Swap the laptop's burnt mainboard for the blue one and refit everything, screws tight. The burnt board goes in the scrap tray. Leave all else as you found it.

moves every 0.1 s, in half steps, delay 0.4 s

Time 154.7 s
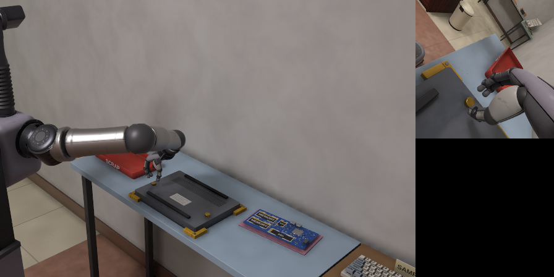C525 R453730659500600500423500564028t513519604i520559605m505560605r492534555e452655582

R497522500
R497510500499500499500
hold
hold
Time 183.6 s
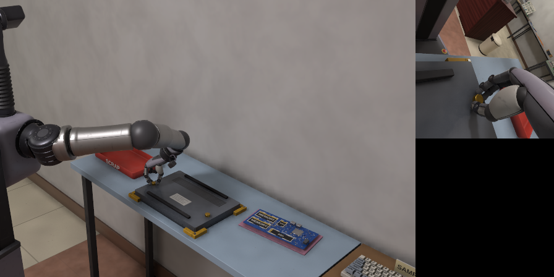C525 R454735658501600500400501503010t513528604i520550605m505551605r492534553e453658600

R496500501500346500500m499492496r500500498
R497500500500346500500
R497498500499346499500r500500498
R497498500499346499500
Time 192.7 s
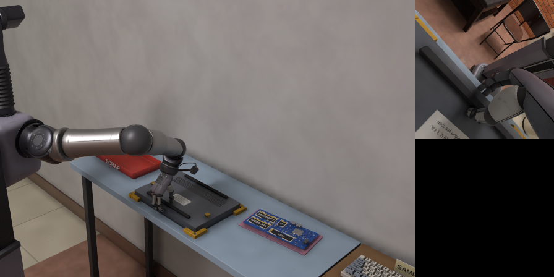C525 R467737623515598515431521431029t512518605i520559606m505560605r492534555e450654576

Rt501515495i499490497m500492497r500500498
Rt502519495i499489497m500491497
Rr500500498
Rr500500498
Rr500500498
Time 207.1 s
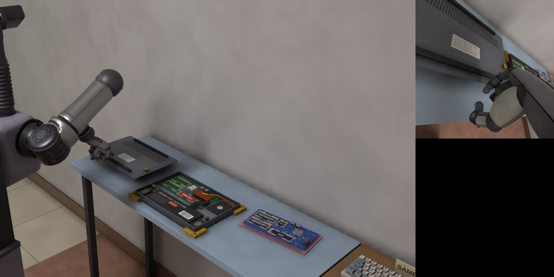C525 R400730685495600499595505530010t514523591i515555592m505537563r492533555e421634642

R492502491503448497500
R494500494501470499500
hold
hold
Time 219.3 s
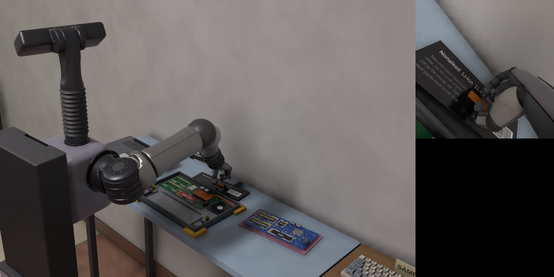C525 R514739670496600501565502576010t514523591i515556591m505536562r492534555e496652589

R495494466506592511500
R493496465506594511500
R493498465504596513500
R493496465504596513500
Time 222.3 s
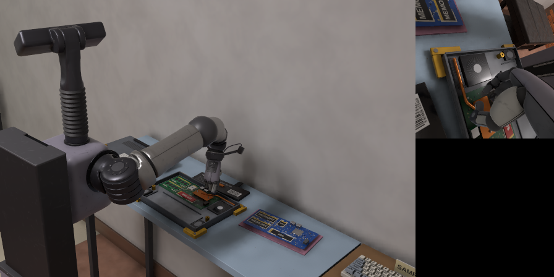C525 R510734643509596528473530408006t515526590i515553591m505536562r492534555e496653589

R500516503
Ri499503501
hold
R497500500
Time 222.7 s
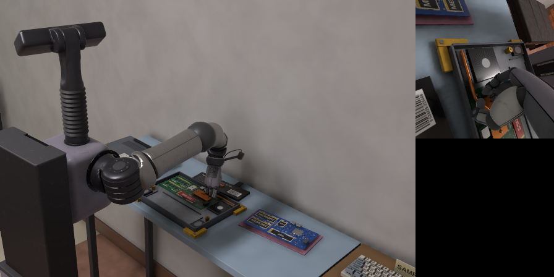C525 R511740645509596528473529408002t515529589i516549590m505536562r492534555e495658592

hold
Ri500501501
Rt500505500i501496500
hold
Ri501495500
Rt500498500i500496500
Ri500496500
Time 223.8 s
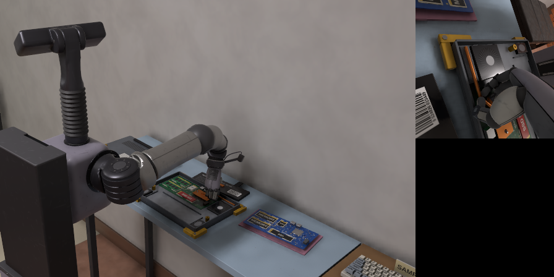C525 R511742645509596528473529408000t515530590i516546592m505536563r492534556e495659592

Rt502515492i503487491
Ri503486490m500500497r500500498
Rm500500497r500500498
Rr500500498
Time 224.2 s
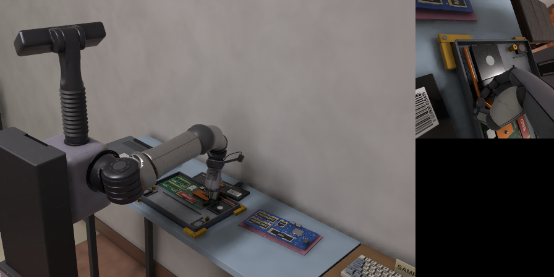C525 R511742645509596528473530408000t515531590i516544591m505536562r492534555e495659592

R499496499m500500497r500500498
R499492499
R499488499m500500497r500500498
R496476499
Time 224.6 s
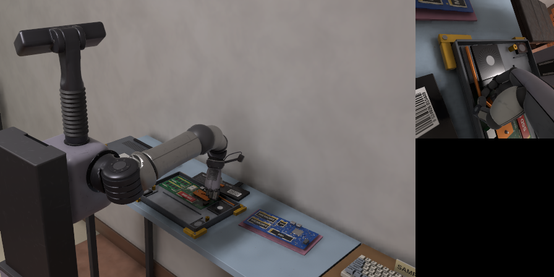C525 R511742645509596528473529408000t515532589i516544591m506536558r492534552e495659592

R493460499
R475454491499500499500m500501499r500501498
R445464481496502499500
R418480471494502497500
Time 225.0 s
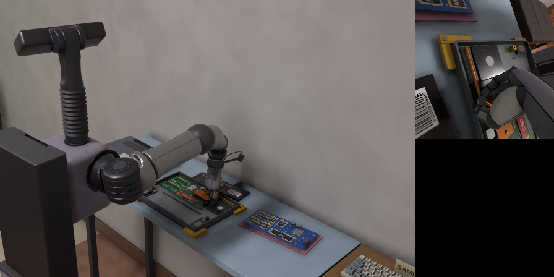C525 R511741645509596528473529408000t515532589i516544591m506536555r492534550e495658592

R401492468493502496500
R396496465492502494500m500501499r500501499
R394498464490504496500
R393498462492504497500e473464510
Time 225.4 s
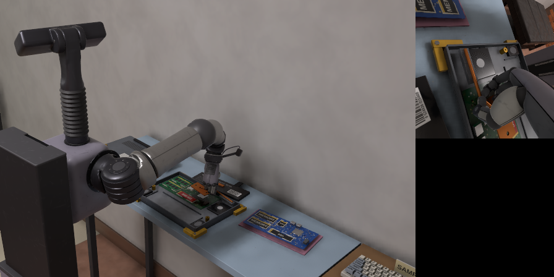C525 R506735643509596527472529408000t515532589i516544591m506537553r492535548e495651590

R394500464492504497500
R410506468492504497500
R435520477
R463524486
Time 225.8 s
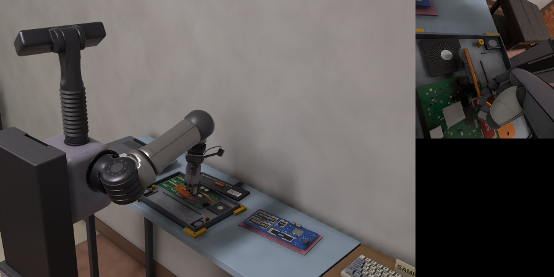C525 R489735638513597523472525407000t515532589i516544591m506538553r492536547e492645590

R483518494
hold
hold
hold
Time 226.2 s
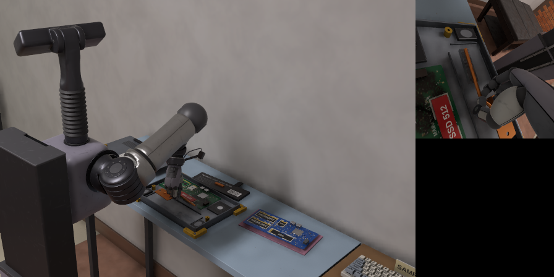C525 R475736633515597518470522407000t515532589i516544591m506538552r492536547e488643593

R499508499499496496500
R500518500496494493500
R499524501496494493500
R499522501
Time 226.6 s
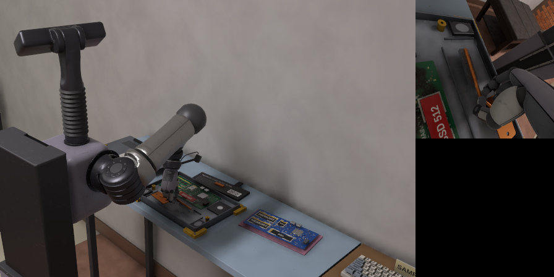C525 R474738632514597518470522407000t515532589i516544591m506538552r492536547e488644593

hold
R499506499
hold
hold
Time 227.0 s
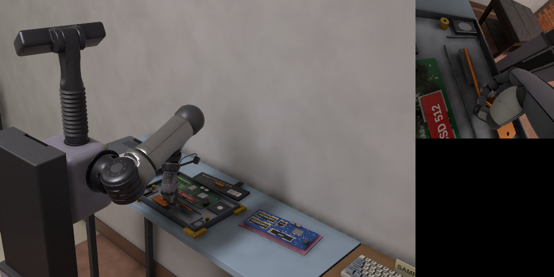C525 R475741633517597517474521406000t515532589i516544591m506538552r492536547e487646596

Rt501507497i501492495
R499500499t500500501i500499500
Rt500498500i500502500
Rt499497500i498503500
Rt499496500i499504500
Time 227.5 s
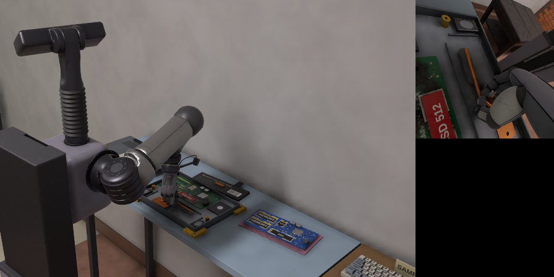C525 R475742633517597517474521406000t515532589i516544591m506538552r492536547e486647596

Rt499494500i498508500m500499502r500499502
Rt500494500m500499506r500499504
Rt500498501m500498506r500498506
Rm500499506r500499505
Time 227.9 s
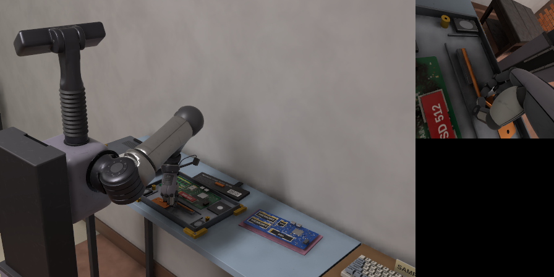C525 R475742632517597517474521406000t515530590i516547592m506538552r492536547e487647596

Rm500500504r500499505
R496488499m500500503r500500503
R492468494
R492460491m500500501
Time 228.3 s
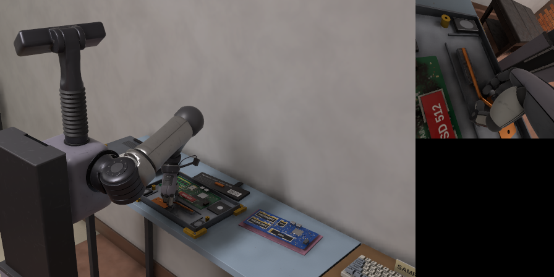C525 R475742632517597517474521406008t515524590i515554592m506536558r492534551e487647596

R493468493
hold
hold
hold
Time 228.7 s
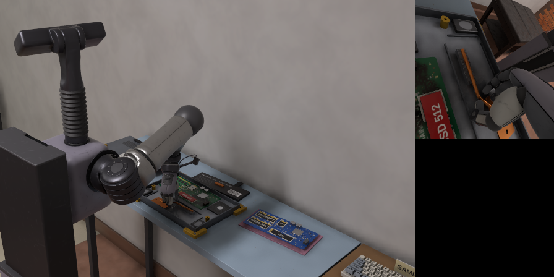C525 R474740632517597517474521406008t515525591i515554592m506536562r492534555e487644595

hold
R506484506499492499500t499491500i499508500
R514472514497484500500t498486501i498514500
R524472524493472501500t498487501
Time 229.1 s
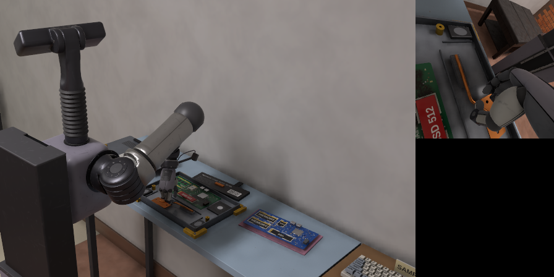C525 R473737631517597517474521406008t515525591i515554592m506536562r492534555e487643594

R531482531491462503500t499493499
R537492537489456503500
R539496540489454503500
R539498537489454503500
R539498537490452501500
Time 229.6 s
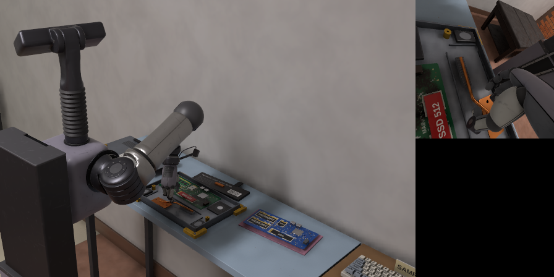C525 R476734634515598516483519403027t513512592i513567592m506536562r492534555e486643595

R539498537490452501500
R541496538490452501500
R539496540489454503500
R539496540489454503500
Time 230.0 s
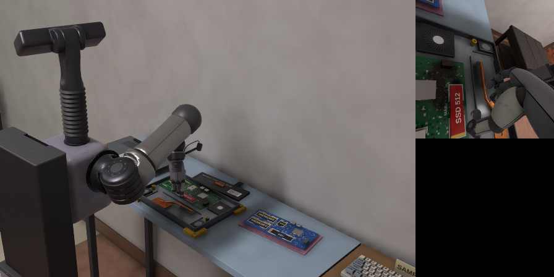C525 R483733640509599513509512401028t513511590i513568592m506536562r492534555e484647598

R538498538490454501500
R539496537490452501500
R539498537490454501500
R537496537490456501500
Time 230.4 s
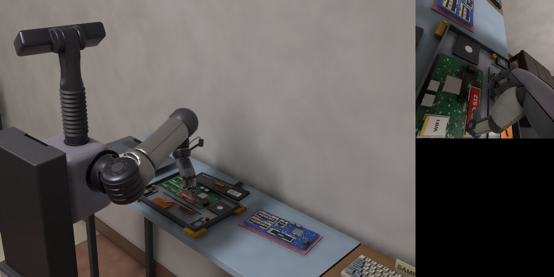C525 R489733647504600509535506407028t513511590i513568592m506536562r492534555e481652601

R529498530493462501500
R522496523493470501500
R513498513
hold
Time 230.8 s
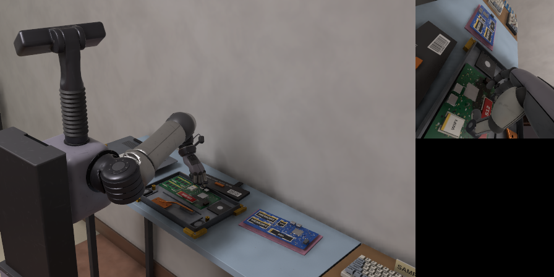C525 R496732653501600503559502419028t513511590i513568592m506536562r492534555e479656603

R501498501500498500500
hold
hold
hold
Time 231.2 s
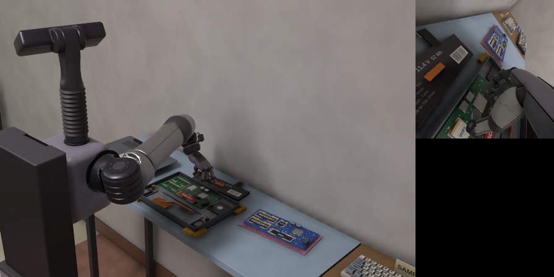C525 R500732656500600499571499429028t513511590i513568592m506536562r492534555e477659605

R497518500
R499536501503500500500
R499548501
R500544500
R499536499
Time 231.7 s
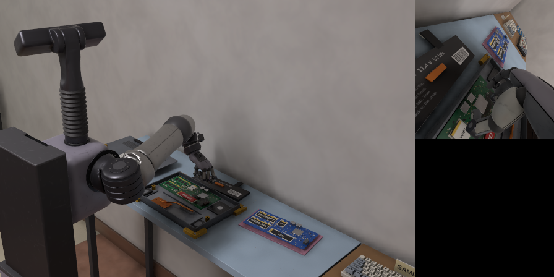C525 R500733657500600499571500430028t513511590i513568592m506536562r492534555e478659605

R499528499
R497518500
hold
R499502499
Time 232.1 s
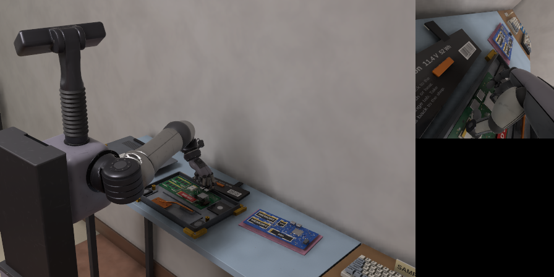C525 R500740657500600500571500430028t513511590i513568592m506536562r492534555e477664605

hold
hold
hold
Rt501504500i501495500
hold
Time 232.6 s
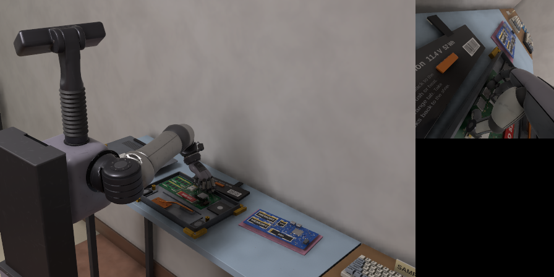C525 R500742657500600501571501430028t513512590i513568592m506536562r492534555e477666606

Ri501495500
Rt500503500i500495500
Rt499498500i500495500
Rt499500500i500498500
Rt500506499i501494498m500500499r500500499
Rt501512497i502490496m500500497r500500497
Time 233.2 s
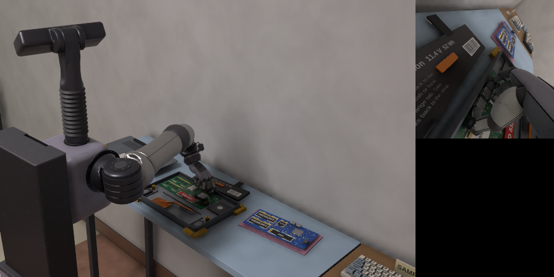C525 R500743657500600501571500430022t513515590i514563591m506536562r492534555e477666606

R497498500501500499500t501513497i502489496
R499494499504500496500t501513497i502487496m500500497
R499490499506500494500t501513497m500500497r500500498
R497488497507500493500r500500498
R497486497509500492500m500500497r500500498
R497488497509500492500
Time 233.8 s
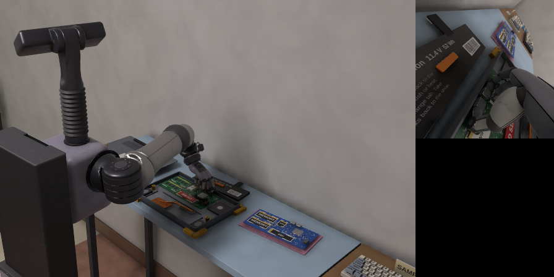C525 R500743657500600501571500430021t513516590i514561591m506537559r492534552e477666605

R496486499510500490500m500500498r500500498
R497488497509500492500
R497486497509500492500m500501498r500501498e496472499
R496488496509500492500
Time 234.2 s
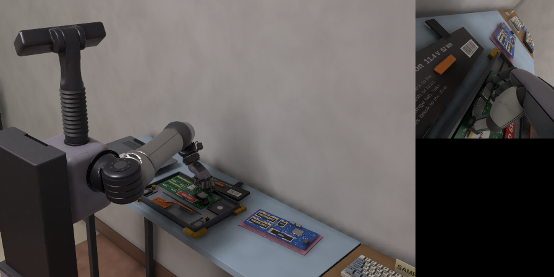C525 R500741657504600505571500430021t513516591i514561592m506537556r492534550e478662605

R494486497509500492500
R494488497509500492500
R496484496511500489500r500501499
R494482494514500486500
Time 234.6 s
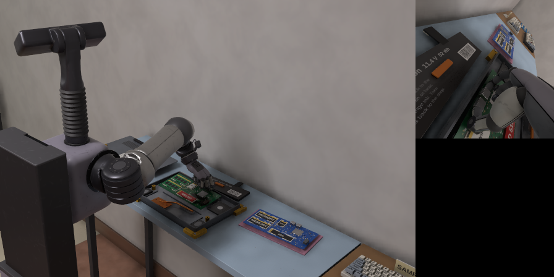C525 R500740657509599510571500430021t513516591i514561592m506537554r492534548e478657604

R493478493519500482500
R492476491520500480500
R490474490521500479500
R490474490523500478500
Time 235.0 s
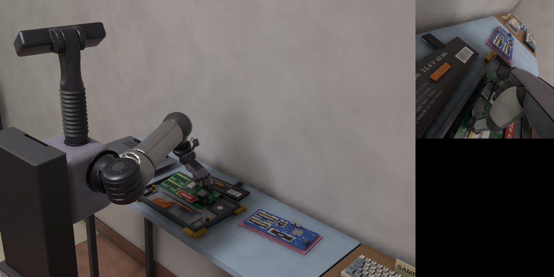C525 R499738656515598516571500430021t513516591i514561592m506538553r492535547e477653604

R489474489523500478500
R487474487523500478500
R487476487523500478500
R486476486523500478500e489480497
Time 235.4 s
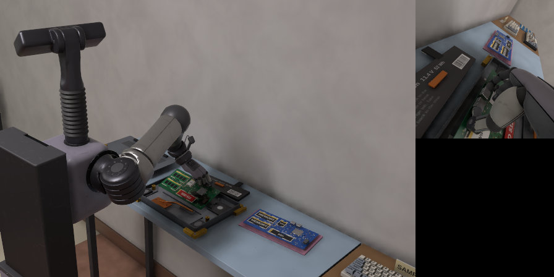C525 R499734656526593527571500430021t513516591i514561592m506538553r492536547e475646603

R486472486524500476500e493480496
R483462483524502476500e493478493
R489446480521500479500e496464484
R499428473514500486500
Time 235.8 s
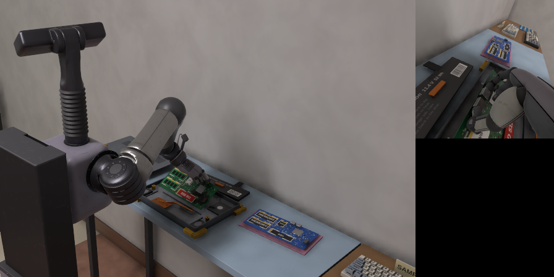C525 R497730654537584539572500430021t513516591i514561592m506538553r492536547e472641602

R520428452t503513495
R544450423503500497500
R562476397
R572494382
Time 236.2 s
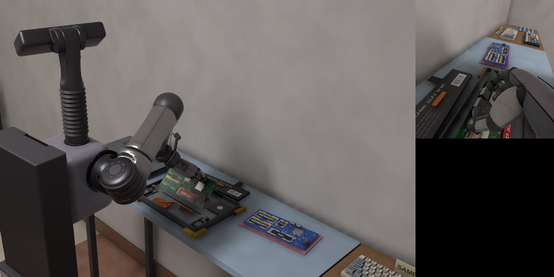C525 R496723652548573549572500430021t513516591i514561592m506538553r492536547e471636600

R574498379500502500500
R574500376
R573500377
R574500376
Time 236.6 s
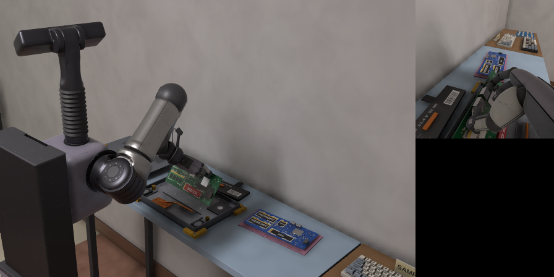C525 R503715639549571551572500430021t514516591i514561592m506538553r492536547e477626590

R573500377
R573500377
R573500377
R573500377
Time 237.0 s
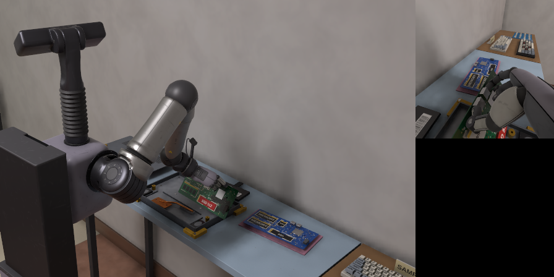C525 R516716619550571551571500430021t514516591i514561592m506538553r492536547e485621578

R572500382
R567504386
R553514408
R533530439
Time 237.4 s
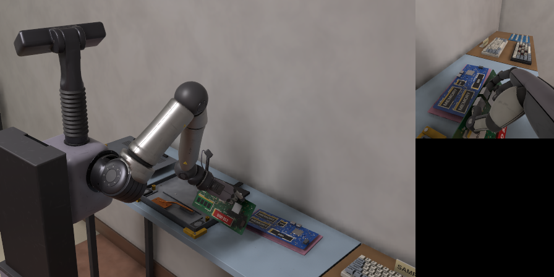C525 R529716599549571551571500430021t514516591i514561592m506538553r492536547e491618564

R514534472
R504526490
hold
hold
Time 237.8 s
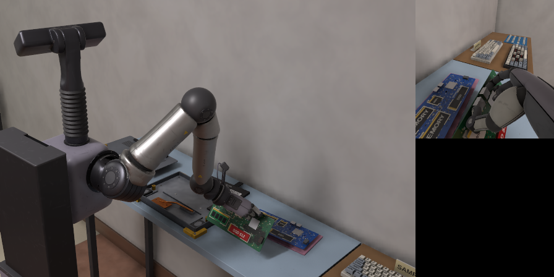C525 R540717581549571551571500430021t514516591i514561592m506538553r492536547e496619553

hold
R496514499497500503500
R496530499493498504500
R501538504487498510500
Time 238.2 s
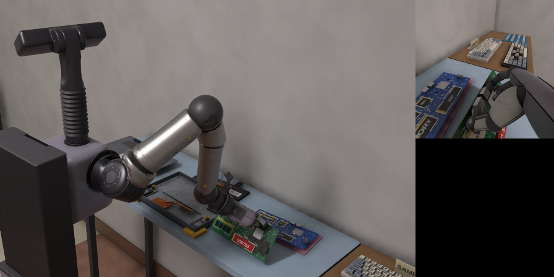C525 R541722579550571550571500430021t514516591i514561592m506538553r492536547e499622553

R508532511484498515500
R514524517480500520500t500513496
R514520517479500521500
R514520517477500522500
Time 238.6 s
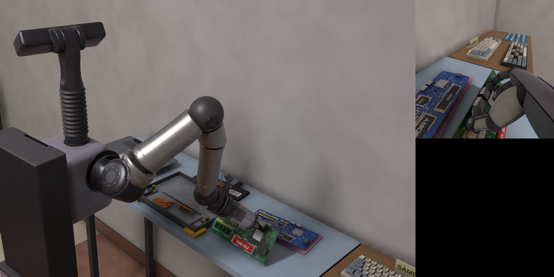C525 R541725578548573549572499430021t514516591i514561592m506538553r492536547e500624555

R514520517479500521500
R513520516479498521500
R511522514479498521500
R511522514479500521500
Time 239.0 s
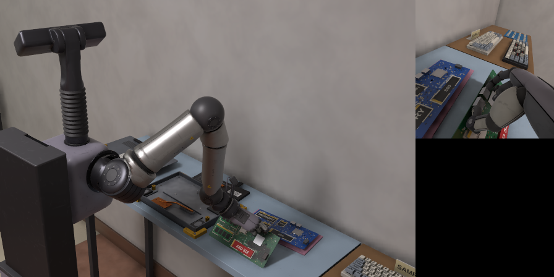C525 R543730580540582540572499430021t514516591i514561592m506538553r492536547e499625561

R511524514479500521500
R508524514479500521500
R507524513479500521500
R507526510479500521500
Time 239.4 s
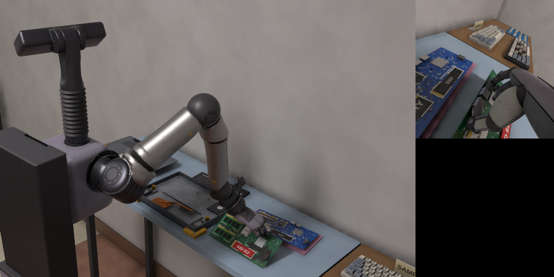C525 R545734582529591530572499431021t514516591i514561592m506538553r492536547e496626569

R506526509479500521500
R504528507477500522500
R503526506480500522500
R501524504483500520500
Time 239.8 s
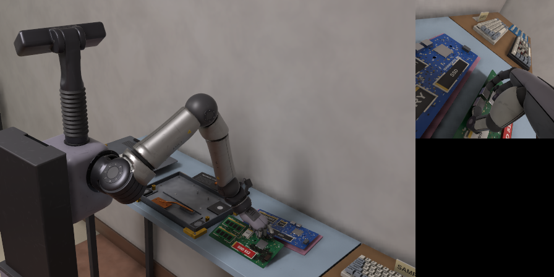C525 R547739584518597518572500431021t513516591i514561592m506538553r492536547e496630575

R500518503487500515500
R499510501490500510500
hold
hold
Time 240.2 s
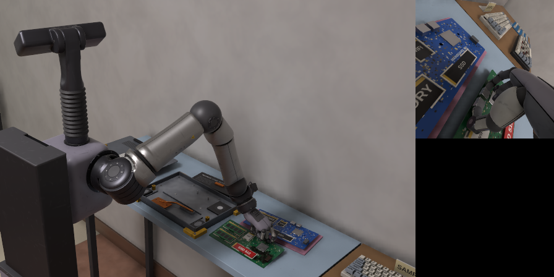C525 R548744585505600506572500430021t513516591i514561592m506538553r492536547e500636574

hold
hold
R497502500t501507498i501493498
Rt499500500i500499500
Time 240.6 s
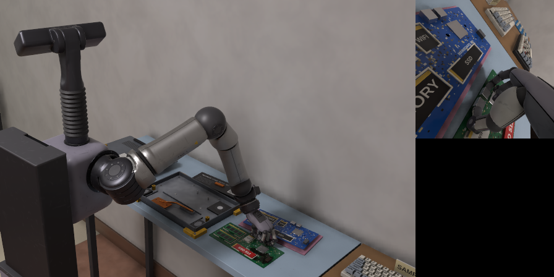C525 R548746585499600500572501430021t513516591i514561592m506538553r492536547e502638574

Rt500498500i500501500
Rt500497500i500503500
Rt499496500i500504500
Rt499495500i499506500m500499502r500499502
Rt497495500m500500505r500499504
Rt497495500i499505500m500500505r500499504
Rt499496500m500500505r500499505
R499498501i499502501m500500504r500499505
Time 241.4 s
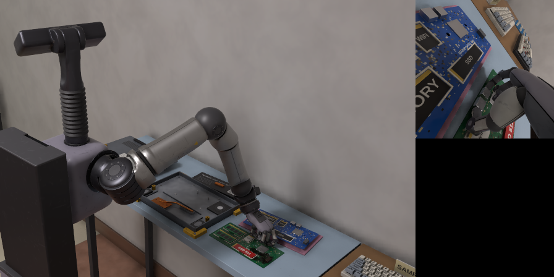C525 R548746585499600500572501430025t513513591i514565591m506537553r492535547e502638574

Rt501502500i500497500m500499504
R499496501t502507499i501491499m499500500r500501500
R499482501t502513498i502486497m500500497r500500497
R499458501t501499500i500502501m500500501r500500501
